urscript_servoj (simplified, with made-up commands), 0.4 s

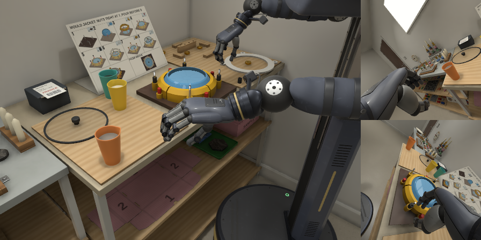R joints -39 17 14 131 42 -61 -34, 279 -259 938, 1 0 -100, 86 52 1, 30, tips 15 24 124, 24 69 125, 6 69 125, -10 41 65, -22 40 59. L joints -45 31 10 128 -19 -24 53, 374 354 1000, 50 7 -87, -86 -11 -50, 44, tips 15 -18 124, 21 -76 125, 4 -77 125, -12 -77 121, -27 -78 109. Torso joints 887. Base. Camera 291 866 1396, 13 -82 -56, -99 -15 -1
right: servoj([-0.6877, 0.2985, 0.2359, 2.2896, 0.7274, -1.0734, -0.5988])
right: rq_move(175)
right: set_thumb([0.015, 0.024, 0.124])
right: set_index([0.024, 0.069, 0.125])
right: set_middle([0.006, 0.069, 0.125])
right: set_ring([-0.010, 0.041, 0.065])
right: set_little([-0.022, 0.040, 0.059])
left: servoj([-0.7833, 0.5369, 0.1661, 2.2317, -0.3397, -0.4227, 0.9284])
left: rq_move(139)
left: set_thumb([0.015, -0.018, 0.124])
left: set_index([0.021, -0.076, 0.125])
left: set_middle([0.004, -0.077, 0.125])
left: set_ring([-0.012, -0.077, 0.121])
left: set_little([-0.027, -0.078, 0.109])
set_torso([0.887])
set_base([0.000, 0.000, 0.0000])

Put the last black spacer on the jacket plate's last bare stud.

right: servoj([-0.8666, 0.2211, 0.2901, 2.2724, 0.6245, -0.8492, -0.4331])
right: set_thumb([0.015, 0.025, 0.124])
right: set_ring([-0.010, 0.041, 0.066])
right: set_little([-0.021, 0.039, 0.060])
left: servoj([-0.7826, 0.5356, 0.1650, 2.2308, -0.3412, -0.4222, 0.9279])
left: set_little([-0.027, -0.079, 0.109])
set_base([0.000, 0.000, -0.0002])
